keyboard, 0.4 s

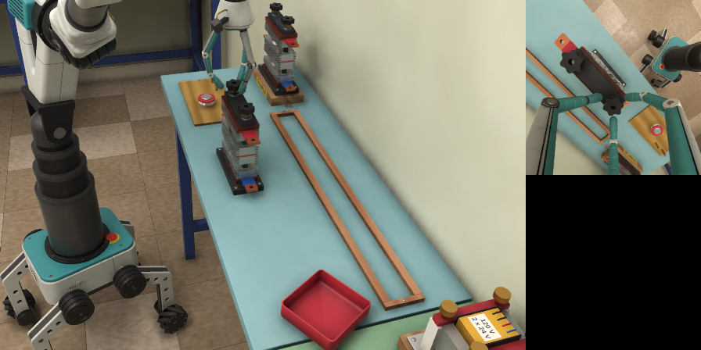R -44 611 1123, 0 100 0, -59 0 81, 46, tips 0 -29 199, 25 15 199, -26 15 199. Camera 828, 2 61 79, 100 -4 0

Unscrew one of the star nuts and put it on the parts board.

> e38 x11 thumb 0 7 0 index -6 -3 0 middle 5 -3 0
